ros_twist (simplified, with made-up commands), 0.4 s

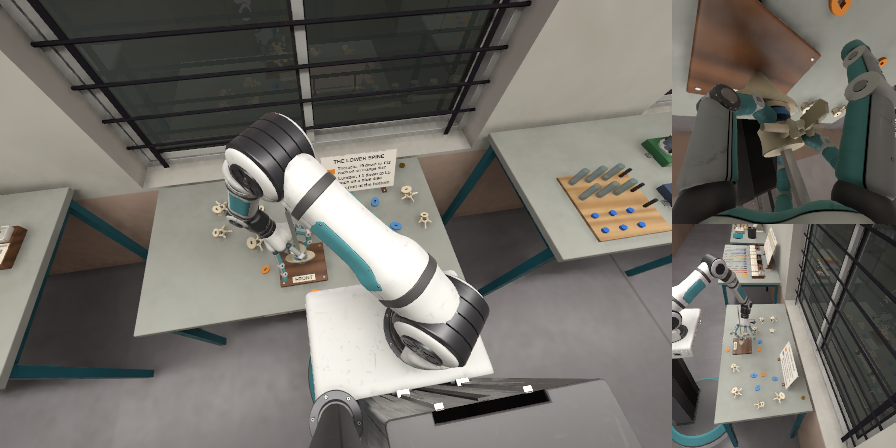R 387 235 116, -20 -53 -83, -28 -78 56, 42, tips 0 -27 130, 93 -30 143, 17 23 134, -19 25 135, -98 -32 141. Base. Camera 5 178 981, 47 -8 -88, -16 -99 0

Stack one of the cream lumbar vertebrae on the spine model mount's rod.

twist: {linear: {x: 0.003, y: 0.002, z: -0.001}, angular: {x: 0.00, y: 0.00, z: 0.00}}
gripper: {position: 0.041}
thumb: {thumb_x: 0.000, thumb_y: -0.002, thumb_z: 0.000}
index: {index_x: 0.000, index_y: 0.000, index_z: 0.000}
middle: {middle_x: 0.012, middle_y: 0.013, middle_z: 0.005}
ring: {ring_x: -0.017, ring_y: 0.021, ring_z: 0.015}
little: {little_x: 0.007, little_y: 0.003, little_z: 0.008}
cmd_vel: {linear: {x: 0.000, y: 0.000}, angular: {z: 0.000}}
